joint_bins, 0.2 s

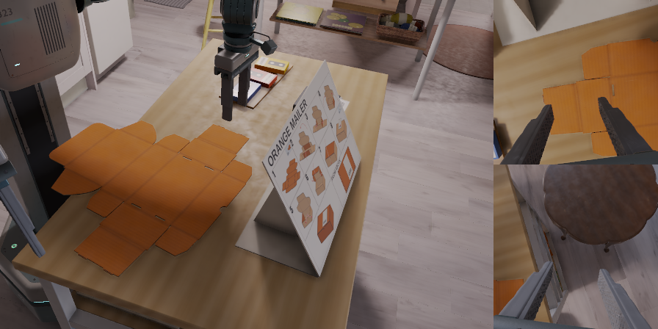R joints 106 54 -87 89 -92 87 -139, 713 -399 244, 35 3 -94, -10 -99 -7, 66. L joints 104 40 -97 101 -79 90 -110, 611 218 149, 0 0 -100, 17 -98 0, 66. Torso joints 665. Base. Camera 1172 -490 768, -44 60 -67, 78 63 6

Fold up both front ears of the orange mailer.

121 120 127 140 123 122 147 132 119 120 121 133 95 109 157 131 128 128 128 128
